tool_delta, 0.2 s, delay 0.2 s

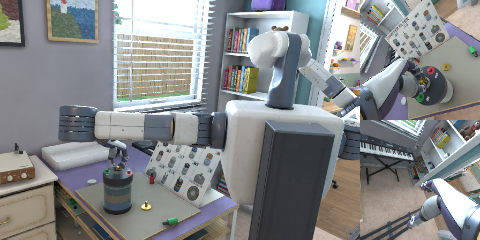R 495 220 1347, 0 100 0, 4 0 100, 96, tips 15 -12 123, 21 106 124, 4 106 125, -13 107 122, -28 104 102. L -225 506 1095, 1 100 1, -66 1 -75, 19, tips 16 -30 124, 24 -65 125, 6 -63 125, -10 -41 60, -22 -41 54. Camera 710, 2 26 97, 100 -7 0

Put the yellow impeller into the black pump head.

R500500500500500500500 L500501499500500500505t500504500i500497500m500497500r500500500l500500500
